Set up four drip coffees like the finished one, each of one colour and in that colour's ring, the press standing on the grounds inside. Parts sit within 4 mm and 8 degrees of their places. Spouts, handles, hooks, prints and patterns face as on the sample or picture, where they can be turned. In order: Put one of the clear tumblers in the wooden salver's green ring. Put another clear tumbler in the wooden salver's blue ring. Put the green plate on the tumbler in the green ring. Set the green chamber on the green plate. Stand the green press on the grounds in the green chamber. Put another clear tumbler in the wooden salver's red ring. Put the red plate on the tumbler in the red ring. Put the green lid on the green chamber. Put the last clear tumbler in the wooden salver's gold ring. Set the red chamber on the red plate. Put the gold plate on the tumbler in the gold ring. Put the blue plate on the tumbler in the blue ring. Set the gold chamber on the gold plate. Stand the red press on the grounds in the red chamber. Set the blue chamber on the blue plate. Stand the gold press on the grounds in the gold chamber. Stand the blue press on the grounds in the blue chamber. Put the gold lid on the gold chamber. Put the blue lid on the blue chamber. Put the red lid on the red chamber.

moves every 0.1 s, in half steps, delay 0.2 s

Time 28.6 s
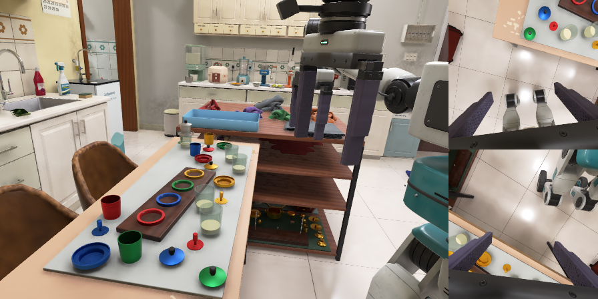C519 R560550445500600500525500403128e599499507 L542534360500600500475500597128e586485301

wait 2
R496500501498502501500
R492498503496506499500
R487496505494510500500
R481496507490514501500e506520506
R475498509487518500500e508528510
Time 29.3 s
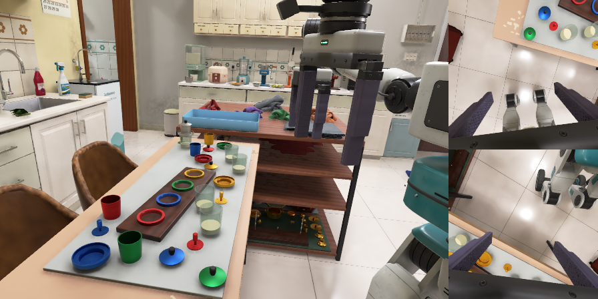C519 R559549445500600497521497402128e599501508 L542534360500600500475500597128e586485301

R472498510485520499500e505534509
R468498511483522500500e505540509
R464500513480524498500e503546508
R460504512478526497500e496550506
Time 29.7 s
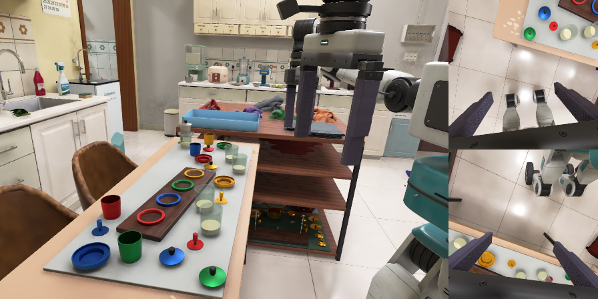C519 R553549447499599485506485401128e600509510 L542534360500600500475500597128e586485301

R456508509477526495500e487556498
R453512506477524493500e483562495
R451518500475524490500e475560490
R449520493476522487500e467558484
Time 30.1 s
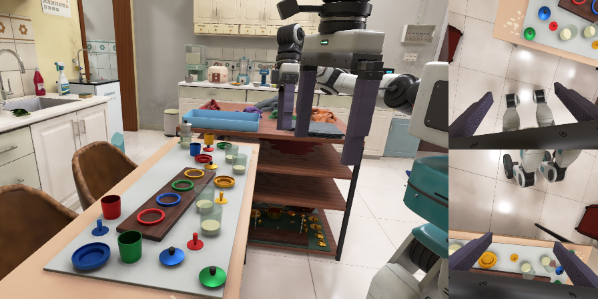C519 R543550449499595468487468406128e598521510 L542534360500600500475500597128e586485301

R447522482478520486500e458556477
R446526472480518484500e451556468
R444526460481514483500e442546461
R444524448485510482500e435538453
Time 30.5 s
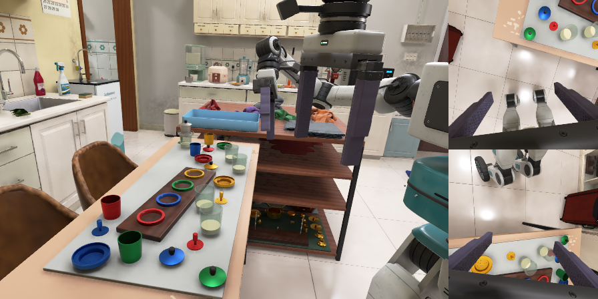C519 R532555446503588452468455416128e589534505 L542534360500600500475500597128e586485301

R444522437490506482500e430528446
R448518429494504483500e428518438
R450510424499502485500e426502435
R453504419505498485500e429486430
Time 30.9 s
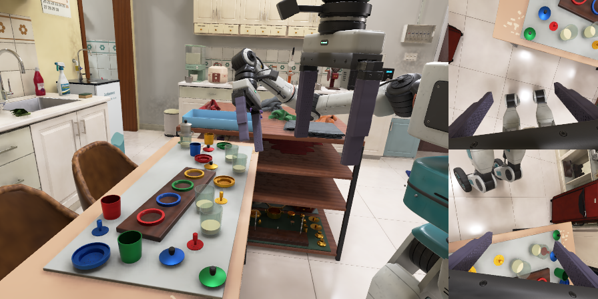C519 R520560433513582444457454422128e574540493 L542534360500600500475500597128e586485301

R457502424511496488500e433470430
R460502435513494493500e442460436
R463498447516494497500e451454439
R461492456519494500500e457444439
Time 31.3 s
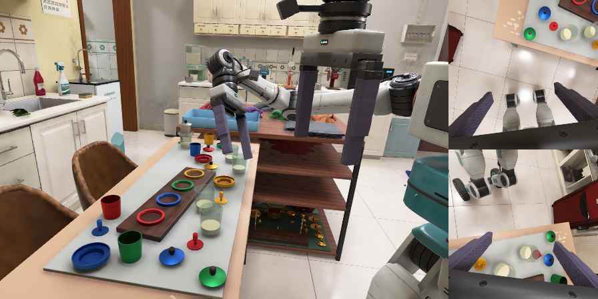C519 R511561416523584450456464418128e559534477 L542534360500600500475500597128e586485301

R461486467522496503500e464438440
R460480478523498505500e472434444
R460472489524502509500e480434448
R460464499525504510500e487432451
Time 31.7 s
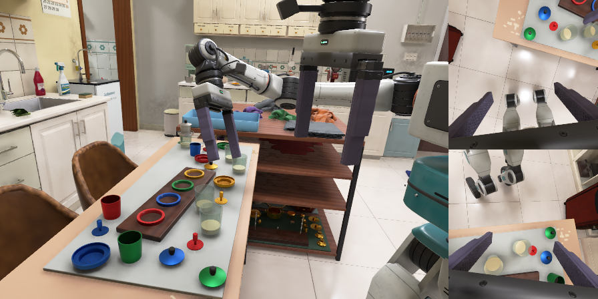C519 R502558409525591465459477412128e550521463 L542534360500600500475500597128e586485301

R462456507525506512500e492432454
R463452511524506513500e500436458
R467450516522506514500e501442461
R471448519520508514500e506446468
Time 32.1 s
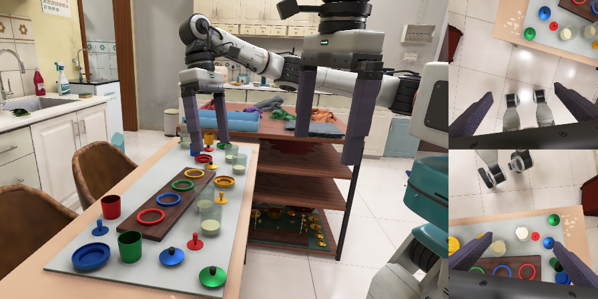C519 R494549410516597482457491410128e548506452 L542534360500600500475500597128e586485301

R475448519517508513500e509452471
R479450518515508512500e510458473
R483456517512508511500e510466480
R488464515510506509500
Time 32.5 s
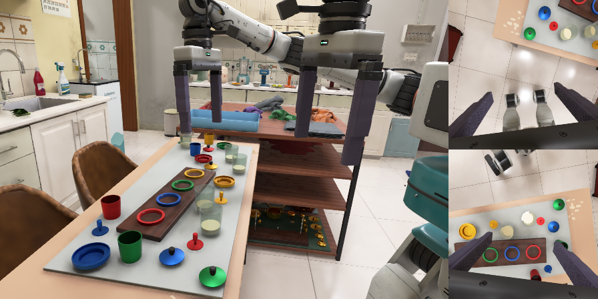C519 R488537414506600495452498412128e550496445 L542534360500600500475500597128e586485301

R491474510507504508500
R494484506
R497494503
hold
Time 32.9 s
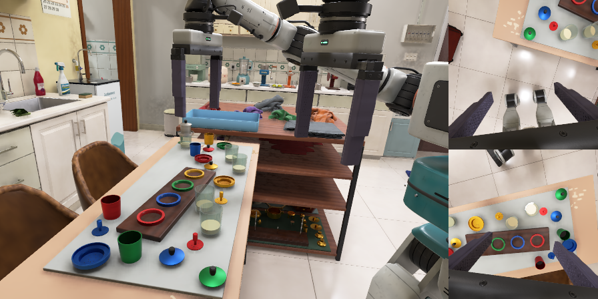C519 R486531416500600500449500414128e551491443 L542534360500600500475500597128e586485301

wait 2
B500500497
B500500490
B500500481
B500500472
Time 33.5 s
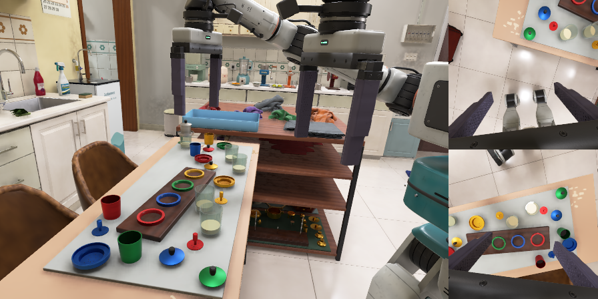C519 R486531417500600500449500414128e552491444 L542534360500600500476500597128e585485302

R501500504 L501500502 B500500463
B500500455
B500500448
L499500503 B500500442
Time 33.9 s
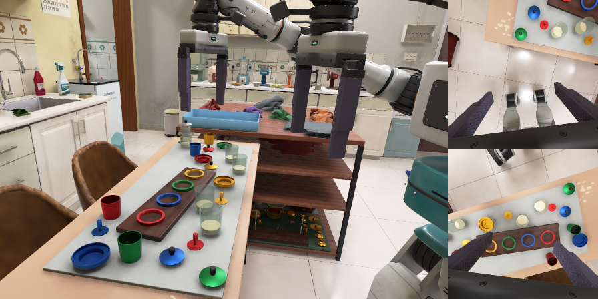C519 R491531433500600500441500419128e559491455 L541534371500600500485500599128e577485310

B500500436
R501500502 B500500430
R501500502500502500500 B500500425
B500500422
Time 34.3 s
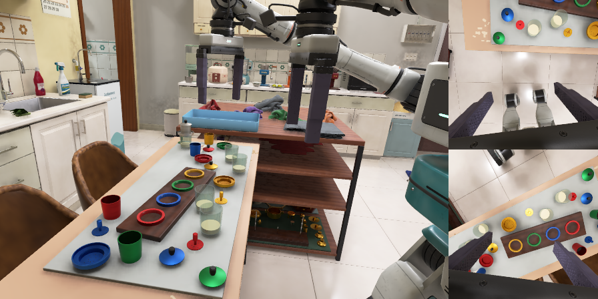C519 R503531461500600500427500431128e575491471 L541534391500600500503500600128e565485325

B500500421
R503500501 B500500419
B500500419
B500500420
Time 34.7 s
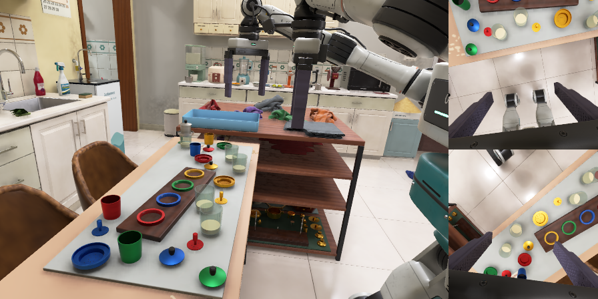C519 R526531494500600500413500451128e599492487 L546534417500600500527500596128e554485348

B500500421
R499498498 B500500424
B500500428
B500500433
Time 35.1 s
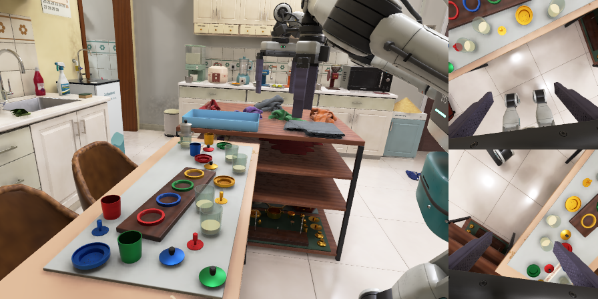C519 R558531521500600500403500474128e626492496 L558534441500600500549500587128e549485372

B500500438
B500500445
R497500499 B500500452
L499500498 B500500460
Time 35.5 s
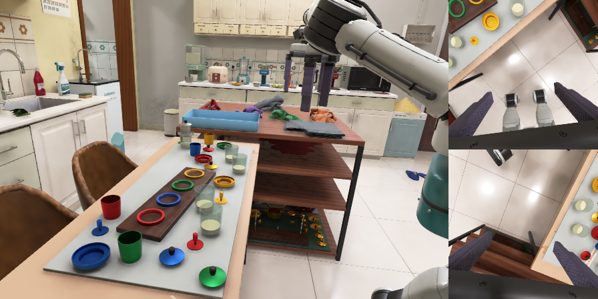C519 R587531537500600500400499494128e648491499 L572534458500600500566500575128e549485391

B500500468
B500500476
B500500485
R497500499 L497500499
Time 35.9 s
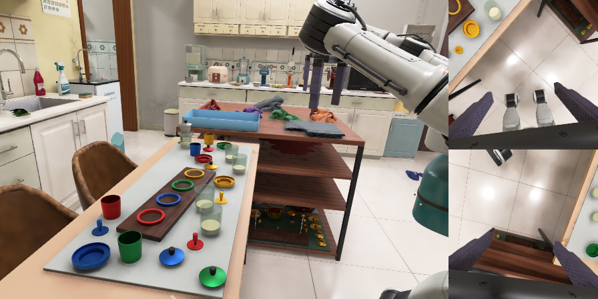C519 R605531543499600500400500505128e660491498 L581534467500600500574500567128e550485401

B506500499
B517500500
B530500500
R498506505499498498500 B542500500
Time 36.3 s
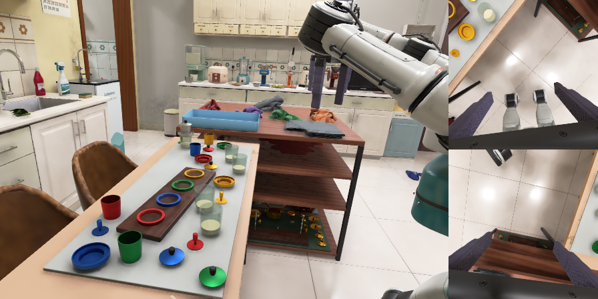C519 R607530544499600500400499507128e659491500 L582534469500600500575500566128e548485405

B551500500
R498502501500500500500 B558500499
B562500499
B564500499
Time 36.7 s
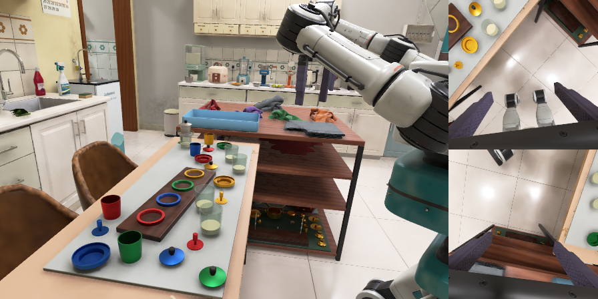C519 R594531559500600500400500506128e645491516 L569534483500600500575500566128e534485420

B563500500
B560500500
B554500499
B546500499
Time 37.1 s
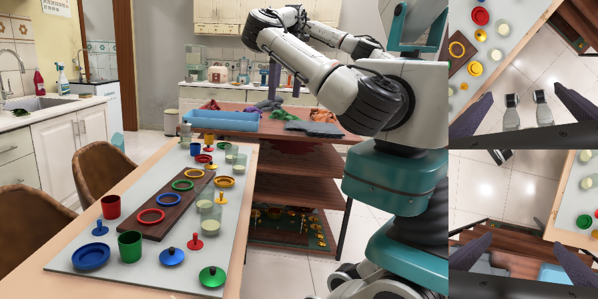C519 R576531580500600500400500507128e627491537 L550534505500600500575500566128e516485441

B537500500
B526500500
B514500500
B504500502
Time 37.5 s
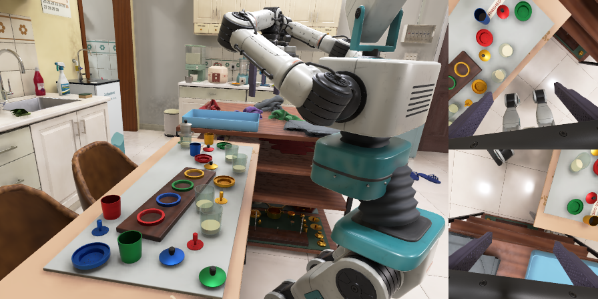C519 R563531595500600500400500507128e616491549 L538534519500600500575500566128e505485454

B501500510
R499498498 B502500522
B506500534
R496500499 B508500544
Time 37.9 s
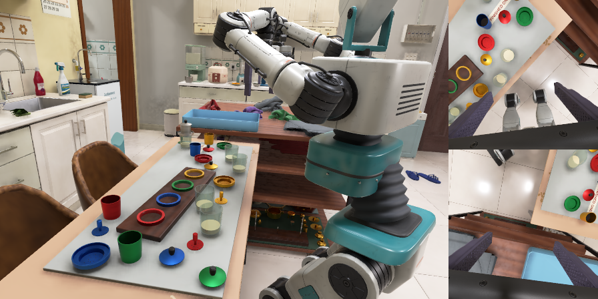C519 R559531595500600500400500505128e611491551 L535534519500600500574500567128e503485452

L497500499 B510500553
R497500499 B511501561
B512501567
B513501572
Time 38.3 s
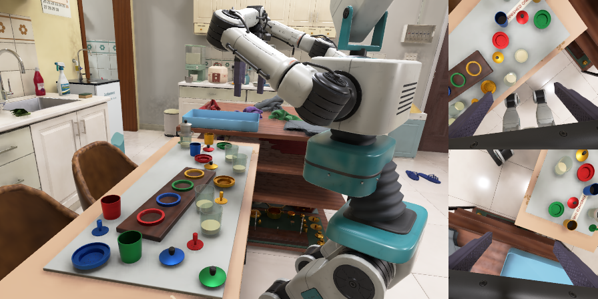C519 R534531590500600500400500491128e589491553 L521534511500600500564500577128e499485439

L499500498 B514501576
B514501578
R497500499 B513501578
B513501576
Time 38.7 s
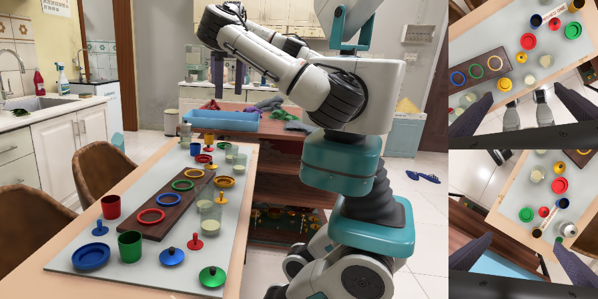C519 R496531574500600500405500469128e558491550 L501534494500600500545500589128e496485418

B512501572
B511501567
B510500561
B509500553
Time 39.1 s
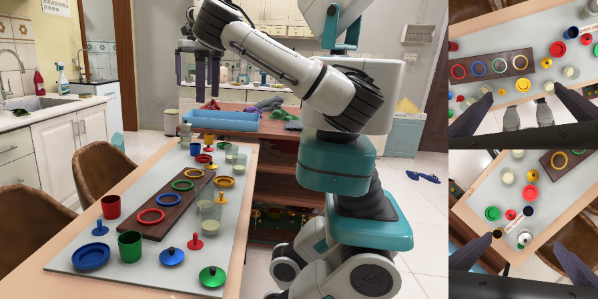C519 R463531549500600500415500448128e529491540 L486534473500600500524500597128e498485398

R501500502 L501500502 B508500543
R501500504 B506500533
L501500502 B504500522
B502500510
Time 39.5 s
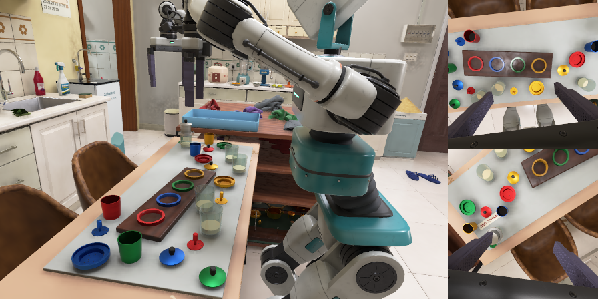C519 R445531529500600500423500436128e513491532 L479534457500600500509500600128e501485387

R503498501 L501500504
hold
R501500502
hold
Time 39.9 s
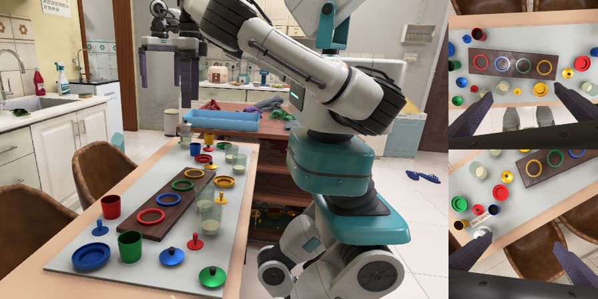C519 R442531526500600500425500434128e511491531 L478534455500600500506500600128e501485386

hold
hold
R506506500 L501504497
R517514500500500500460 L504510492500498500460
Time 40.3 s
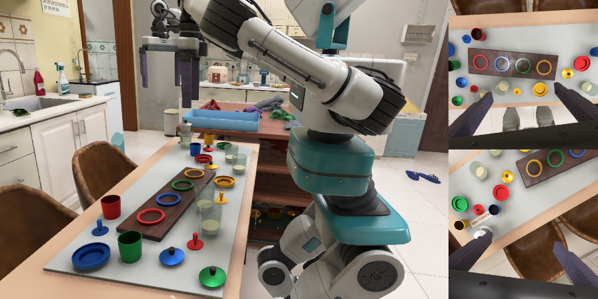C519 R442531526500600500425500434128e511491531 L478534455500600500506500600128e502485386

R534524501500500500460 L507518485500498500460
R549536502500500500460e542512578 L511526477500498500460
R566548500500500500460e553516585 L515536469500496500500
R580558499499500498472e559526585 L517546462500492500465
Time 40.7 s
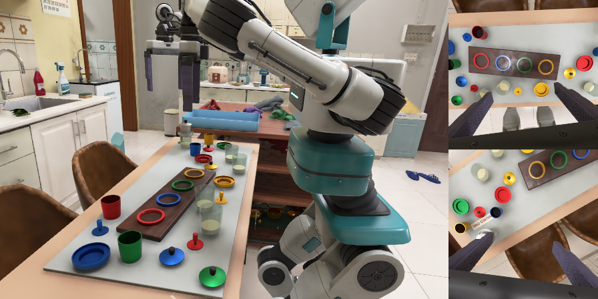C519 R448536526499600501425500434102e517494544 L479538452500600500505500600109e501486381

R585562500 L519552457500490500500
R587564499 L521558452499490498500
R587564499 L523560452499490498500
R587562499 L524562453500488500500
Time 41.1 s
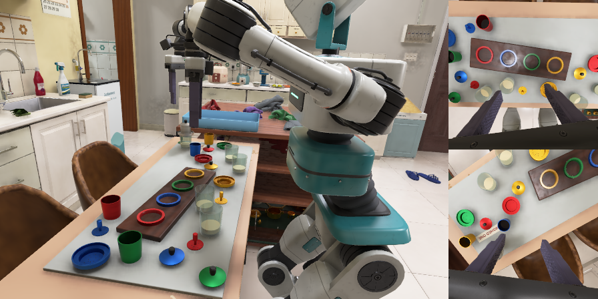C519 R466549526500600501425500434074e530500561 L483549443500600500498500600086e500491370

R585562502 L521564457500488500500
R585564502 L518566460499488498500
R585564500 L516570467499488498500e503526465
R585562500 L514572472500490500500e503526471
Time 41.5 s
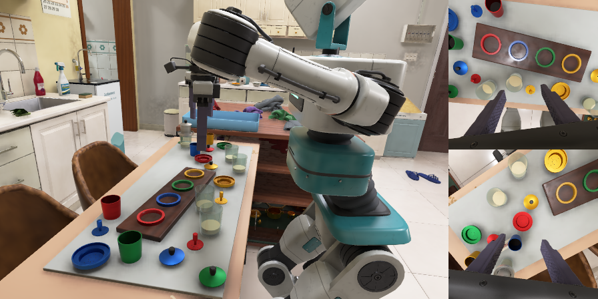C519 R485563527499600501425500434074e544508572 L488563433500600500489500599074e500497359

R585564500 L509570478500492500500e500526483
R580562499 L507564485500492500500e498530488
R568554502 L504552492500494500500e496526495
R553546500 L501540497500496500500
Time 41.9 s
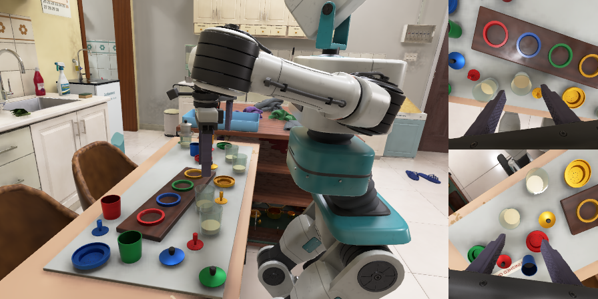C519 R503577527500600500425500434074e558514578 L490578428500600500482500598074e501503354

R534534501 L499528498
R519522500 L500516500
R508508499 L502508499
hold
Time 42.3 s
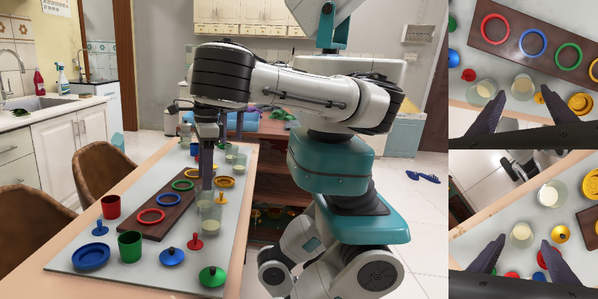C519 R512585527500600500425500434074e565517580 L490585428500600500480500598074e500507354

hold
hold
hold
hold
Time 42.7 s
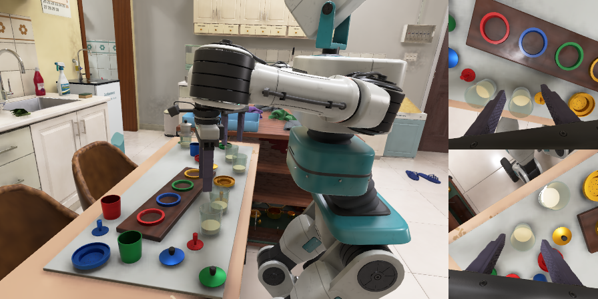C519 R512585527500600500425500434074e565517580 L491585428500600500480500598074e500507354

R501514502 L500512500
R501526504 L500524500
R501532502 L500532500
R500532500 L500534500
